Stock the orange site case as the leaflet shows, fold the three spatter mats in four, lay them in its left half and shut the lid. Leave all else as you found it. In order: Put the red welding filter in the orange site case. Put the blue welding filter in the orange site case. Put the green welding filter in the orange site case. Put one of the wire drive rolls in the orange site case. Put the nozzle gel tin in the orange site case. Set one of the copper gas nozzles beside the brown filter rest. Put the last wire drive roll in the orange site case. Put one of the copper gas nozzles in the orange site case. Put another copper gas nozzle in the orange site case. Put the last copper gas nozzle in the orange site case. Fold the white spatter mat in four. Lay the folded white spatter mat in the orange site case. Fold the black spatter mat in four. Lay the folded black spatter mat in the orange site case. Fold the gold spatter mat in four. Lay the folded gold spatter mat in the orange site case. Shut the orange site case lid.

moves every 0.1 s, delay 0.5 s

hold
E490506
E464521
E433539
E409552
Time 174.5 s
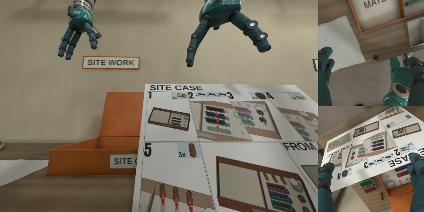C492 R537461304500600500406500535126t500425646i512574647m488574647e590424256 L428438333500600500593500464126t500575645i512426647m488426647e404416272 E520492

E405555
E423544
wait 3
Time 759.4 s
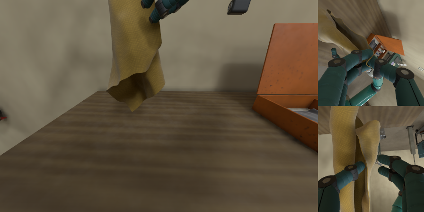C528 R498484308416553507491500400024t500479645i512521646m488520646e610459265 L480433322564571529551432552000t500501642i512495645m488495645e396434263 E500528

hold
hold
hold
hold
hold
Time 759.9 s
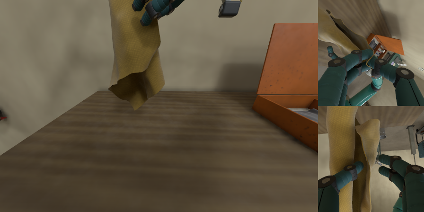C528 R495485308416553508491500400026t500478646i512521647m488521646e608459266 L480432321564571529551432552000t500501642i512495645m488495645e396434263 E500528

hold
R499503500
R499506499t500501500i500499500
R499510499m500499500
R498512499m500501500
R498513499i500499500m500499500
R498513499m500501500
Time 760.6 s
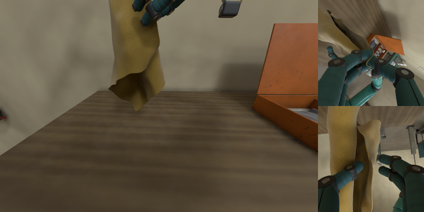C528 R496485308416553508491500400026t500478646i512521647m488521646e608459266 L480433321564571529551432552000t500501642i512495645m488495645e396434263 E500528

R498513499t500504499i500497499m500498500
R498514499t500501500i500498500m500498500
R498514498t500503499i500497499e499504501
R498513498t500499500i500499500m500498500e499503501
R498510498e499503501
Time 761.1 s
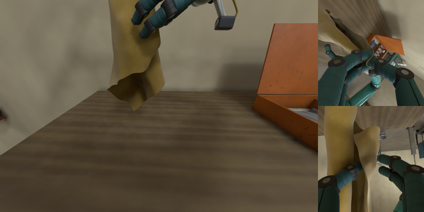C528 R495490308416553507491500400024t500479646i512520647m488521646e608461266 L480433321564571529551432552000t500501642i512495645m488495645e396434263 E500528

R499510498e499504500
R499507499e499503500
R499505500e499502500
hold
R500501500
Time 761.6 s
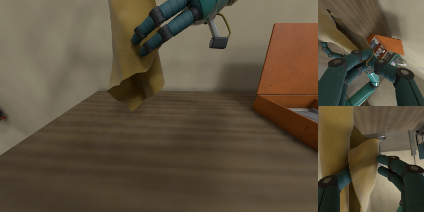C528 R493497307416553507491500400019t500482645i512518646m488519646e608464267 L480433321564571529551432552000t500501642i512495645m488495645e396434263 E500528

hold
hold
hold
hold
hold
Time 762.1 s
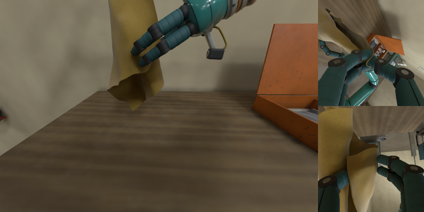C528 R493501307416553507491500400020t500480645i512518646m488518646e607466267 L480433321564571529551432552000t500501642i512495645m488495645e396434263 E500528

hold
hold
hold
hold
hold
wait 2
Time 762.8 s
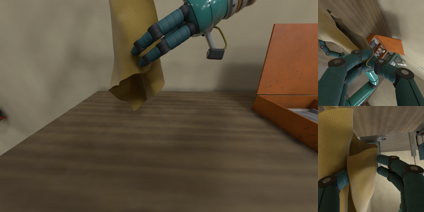C528 R493501307416553507491500400020t500480645i512518646m488518646e607466267 L480433321564571529551432552000t500501642i512495645m488495645e396434263 E500528

hold
hold
hold
hold
hold
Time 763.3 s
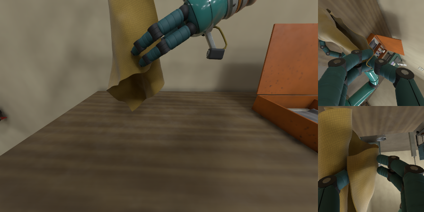C528 R493501307416553507491500400020t500480645i512518646m488518646e607466267 L480433321564571529551432552000t500501642i512495645m488495645e396434263 E500528

hold
hold
hold
hold
hold
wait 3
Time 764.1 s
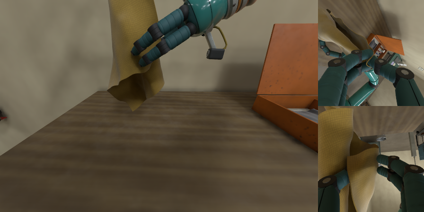C528 R493501307416553507491500400020t500480645i512518646m488518646e607466267 L480433321564571529551432552000t500501642i512495645m488495645e396434263 E500528

hold
R501500499
R503500499
R505501499
R506501499
R506501499
R506501500
R506501500
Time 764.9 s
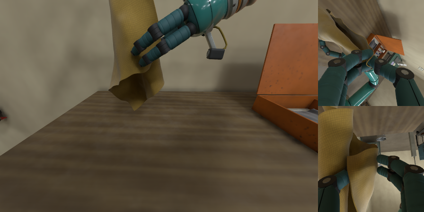C528 R493501307416553507491500400020t500480645i512518646m488518646e608466267 L480433321564571529551432552000t500501642i512495645m488495645e396434263 E500528

R505501499
R503500499
R502500500
hold
R501500500
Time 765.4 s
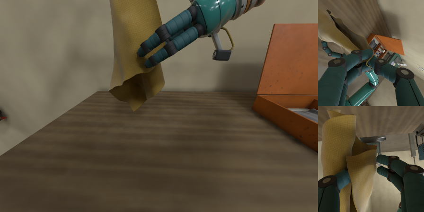C528 R496501306416553507491500400020t500480645i512518646m488518646e610467265 L480433321564571529551432552000t500501642i512495645m488495645e396434263 E500528

hold
hold
hold
hold
hold
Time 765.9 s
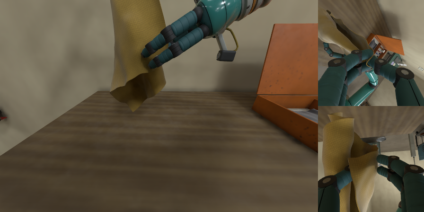C528 R498502306416553507491500400020t500480645i512518646m488518646e611467264 L480433321564571529551432552000t500501642i512495645m488495645e396434263 E500528

hold
hold
hold
hold
hold
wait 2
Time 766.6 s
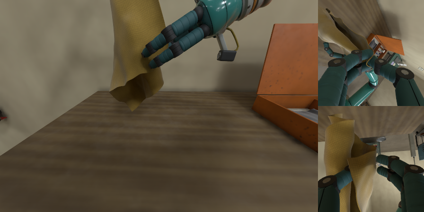C528 R498502306416553507491500400020t500480645i512518646m488518646e611467264 L480433321564571529551432552000t500501642i512495645m488495645e396434263 E500528

hold
hold
hold
hold
hold
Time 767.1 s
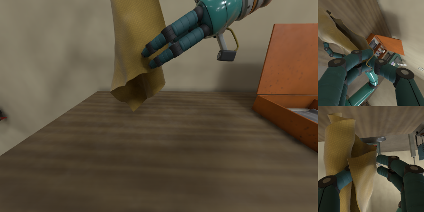C528 R498502306416553507491500400020t500480645i512518646m488518646e611467264 L480433321564571529551432552000t500501642i512495645m488495645e396434263 E500528

Rt500504500i500496500m500496500
hold
Rt500504500i500496500m500496500
Rt500501500i500499500m500499500
Rt500507497i500494498m500494498
Rt500500501i500500501m500500501
Rt500506498i500495498m500495498
Rt500511496i500492497m500491497
Rt500518492i500486494m500486494
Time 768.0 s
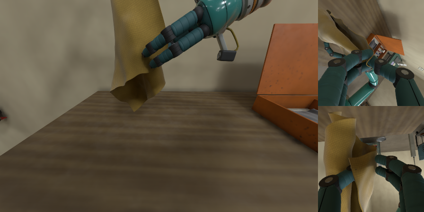C528 R498502306416553507491500400013t500484645i512514646m488514646e611467264 L480433321564571529551432552000t500501642i512495645m488495645e396434263 E500528

Rt500519490i500484493m500484493
Rt500517490i500485493
Rm500486494
hold
hold
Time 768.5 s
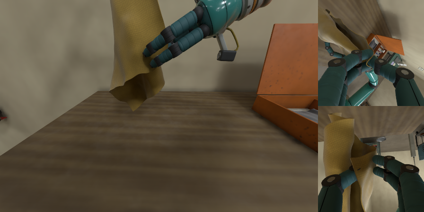C528 R498502306416553507491500400005t500489644i512511645m488511645e611467264 L480433321564571529551432552000t500501642i512495645m488495645e396434263 E500528

hold
Ri500485493
hold
Rt500517490
Rm500487493
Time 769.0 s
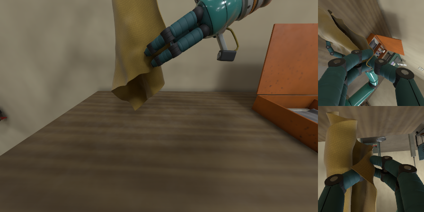C528 R498502306416553507491500400000t500495642i512506644m488505644e611467264 L480433321564571529551432552000t500501642i512495645m488495645e396434263 E500528

hold
hold
hold
hold
hold
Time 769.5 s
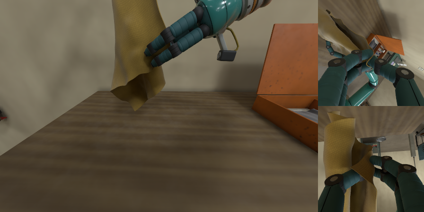C528 R498502306416553507491500400000t500495642i512506644m488504644e611467264 L480433321564571529551432552000t500501642i512495645m488495645e396434263 E500528

hold
hold
hold
hold
hold
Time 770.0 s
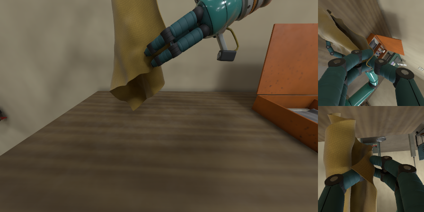C528 R498502306416553507491500400000t500495642i512506644m488504644e611467264 L480433321564571529551432552000t500501642i512495645m488495645e396434263 E500528

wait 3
R503498501501500498500 L499501500500499500500
R507496502502501496500 L498503501500497501500
R512494503504501494500 L497505502500494501500
R515493504505501492500 L496506501500492501500
R516492505505502491500 L495507502500491502500
R516492504505502491500e504479494 L496506502500491502500
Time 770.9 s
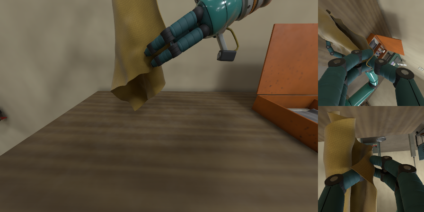C528 R498502306416553507491500400000t500495642i512506644m488504644e611467264 L480433321564571529551432552000t500501642i512495645m488495645e396434263 E500528

R516492504505502491500e504480494 L496507502500492502500
R516492504505502491500e503482494 L496507502500492502500
R515491505505501491500e503484494 L496506502499491502500
R516491505505501491500 L496505502499491501500
R516492505505502491500 L495507502500491502500
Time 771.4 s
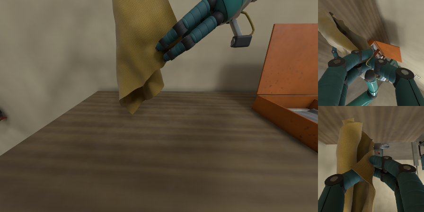C528 R504499308423562513490508401000t500495642i512505644m488504644e613460262 L479436323559572536546433558000t500501642i512495645m488495645e394433261 E500528

R515492505505502491500 L495508503500491502500
R514490506505502491500 L496506502500492502500
R513490506505502491500 L496507502500492502500
R513488507505502491500 L496507503499491502500e501494497
R512488508504502491500m500486493 L496508503499491502500
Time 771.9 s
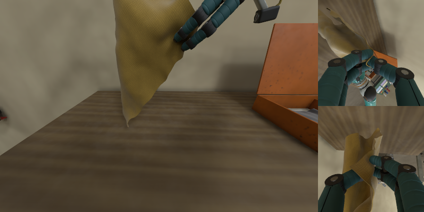C528 R514494311435572522489520403000t500495642i512505644m488504644e615450258 L476439324550574545538434565000t500501642i512495645m488496645e393432260 E500528

R511486509504502491500 L496508503499491502500
R509486510504503491500 L496510504499492502500
R508484511504503490500 L496510504499492502500
R508484511503502490500 L496511504498491503500
R509484511503502491500 L496511504498491503500
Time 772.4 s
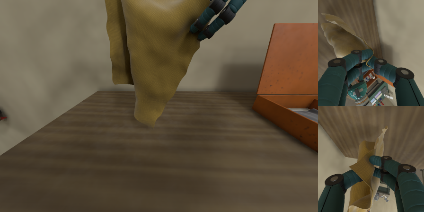C528 R522489314448580531489531405000t500496642i512505644m488505644e615444256 L474443326540576552530436571000t500501642i512495645m488496645e392430259 E500528

R509484511504503491500 L496511505498492503500
R508484511504503490500 L496512505498492503500
R508484511504503490500e488485502 L496512506498492503500
R508484511504503490500 L496513506498492503500
R508483511504503491500 L497513506498492503500m500516492
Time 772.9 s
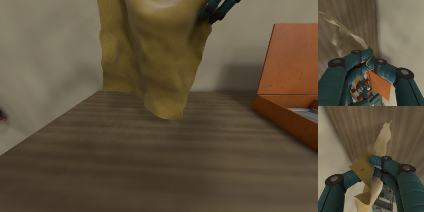C528 R527482319463584539491538408000t500496642i512505644m488505645e611438257 L471448327529578556521438576000t500501642i512495645m488496645e394429259 E500528

R508484511503503491500 L496514506497492503500
R508484511503502491500 L496512505497492503500
R507486510503502491500 L496510504498493503500t500483489m500516491
R506489508503502493500 L497509504499494502500i500518491
R505491506503502495500 L498507503499495502500
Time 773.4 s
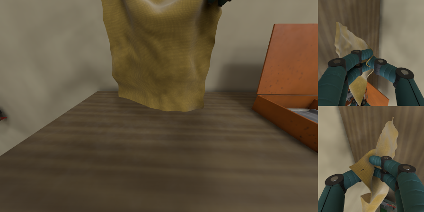C528 R533472326482587547494546412000t500496642i512505644m488505645e605431259 L469455331515581556512442581000t500501642i512495645m488497645e397429261 E500528

R504493505502501496500 L499506502
L500502501500498501500
L500501501500499500500
L500500500
hold
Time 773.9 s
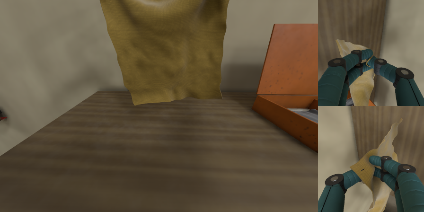C528 R537465331497586552498551414000t500496641i512505644m488505645e599427261 L466461333503584554503446584000t500501642i512495646m488497645e401429264 E500528

hold
hold
hold
hold
hold
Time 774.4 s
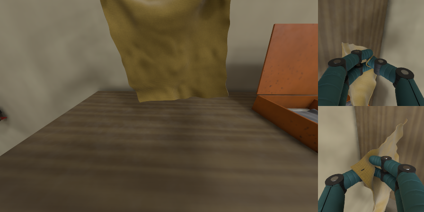C528 R538463333501585553499553415000t500496641i512505644m488505645e598426261 L466463334501585553501447585000t500501642i512495646m488497645e402430265 E500528

hold
hold
hold
hold
hold
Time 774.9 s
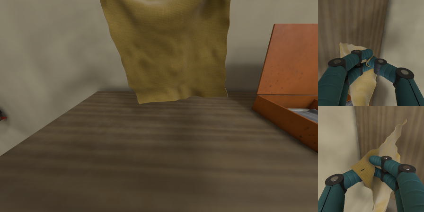C528 R538463333501585553499553415000t500496641i512505644m488505645e598426261 L466463334501585553501447585000t500501642i512495646m488497645e402430265 E500528

hold
hold
hold
hold
hold
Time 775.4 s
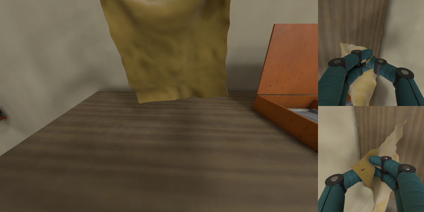C528 R538463333501585553499553415000t500496641i512505644m488505645e598426261 L466463334501585553501447585000t500501642i512495646m488497645e402430265 E500528

hold
hold
hold
hold
hold
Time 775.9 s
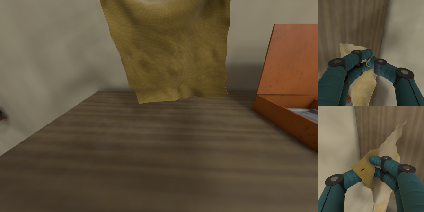C528 R538463333501585553499553415000t500496641i512505644m488505645e598426261 L466463334501585553501447585000t500501642i512495646m488497645e402430265 E500528

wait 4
R500504504 L500503505
R501510508 L500506510
R502516513 L500510517
R503519516 L501513521
R503521517 L501514522
R502521517 L501514522
R503521517e497508507 L501516519500500500500
R503521517e496508507 L501519514499500500500
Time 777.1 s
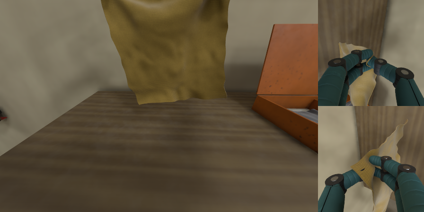C528 R538464334501585553499553415000t500496641i512505644m488505645e598427262 L466464335501585553501447584000t500501642i512495646m488497645e403431266 E500528

R502522514e497510507 L500520508499500500500
R501522510500500500500 L500520502499500500500
R502526505499500500500 L500524496498500500500
R501526501498500500500 L500523492498500500500
R500524495498500500500 L499521487498500500500e493503497
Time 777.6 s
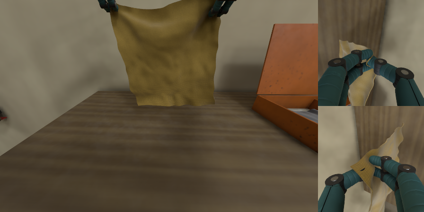C528 R540475342501585553499553415000t500496641i512505644m488505645e597432266 L467471346501585553501447585000t500501642i512495646m488497645e407435271 E500528

R499523490498500500500 L500519483498500500500
R500521486498500500500 L500517481498500500500
R501521483497500500500 L499519480497500500500
R501519481497500500500 L500517480497500500500
R500518479497500500500 L500516480497500500500
